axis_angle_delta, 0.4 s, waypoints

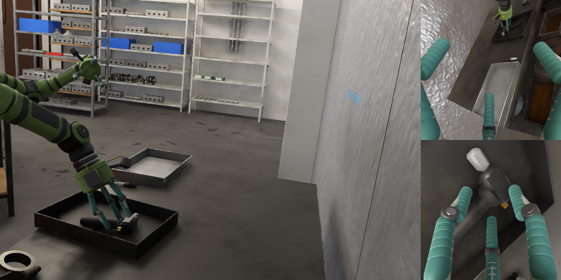R 388 -554 40, 38 -42 -83, 57 -60 56, 52. L 487 89 324, -21 -97 -12, -94 23 -26, 102. Camera 101 -1397 482, 52 82 -25, 85 -52 9

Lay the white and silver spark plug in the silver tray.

right position: 0.2 3.9 6.3; rotation: -0.01 -0.02 1.00 1.0; gripper: 4.6
left position: 0.0 0.0 0.0
